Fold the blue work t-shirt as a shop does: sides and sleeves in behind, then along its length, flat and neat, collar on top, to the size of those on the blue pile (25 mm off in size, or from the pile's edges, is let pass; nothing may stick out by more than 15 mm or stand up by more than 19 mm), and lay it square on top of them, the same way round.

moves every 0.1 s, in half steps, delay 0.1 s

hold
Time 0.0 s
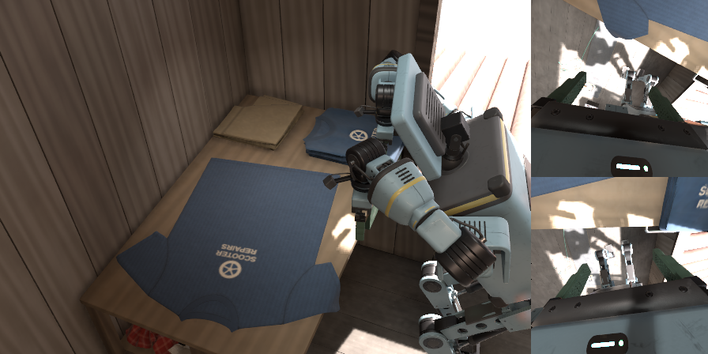C542 R569794601500600500521500598110e585762672 L540772508500600500523499597110e586738449

E500507
E500522
E500535
E500533
hold
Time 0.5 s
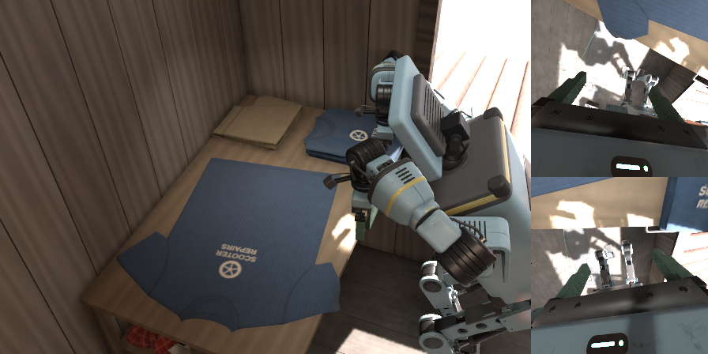C542 R569794601500600500521500598110e585762672 L540772508500600500523499597110e586738449

hold
hold
hold
hold
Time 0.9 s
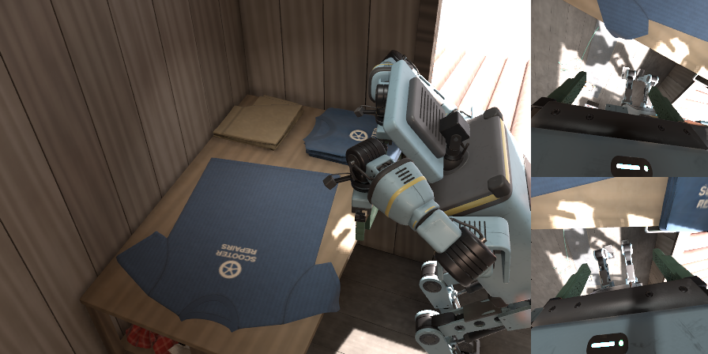C542 R569794601500600500521500598110e585762672 L540772508500600500523499597110e586738449

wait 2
B501501499
B502505497
B504511494
B506517491
B509521487
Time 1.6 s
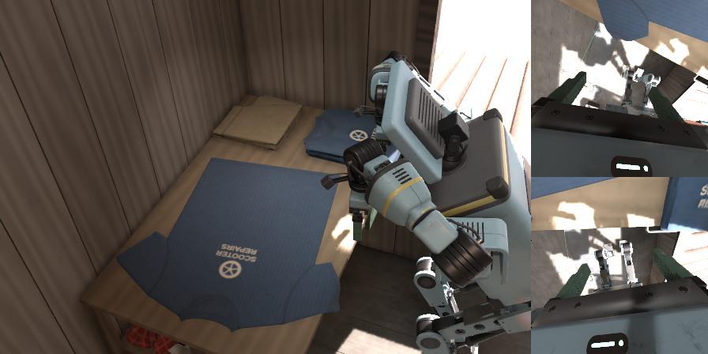C542 R568794599500600500523500597110e585762671 L538772507500600500524500597110e583738448

B511525485
B512529483
B513532481
B515534479
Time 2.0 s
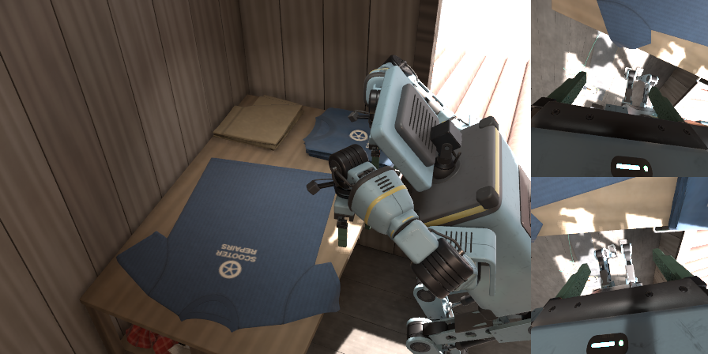C542 R563794593500600500527500596110e583762664 L528772503500600500529500596110e572738442

B516536479
B516537478
B515537478
B515536479
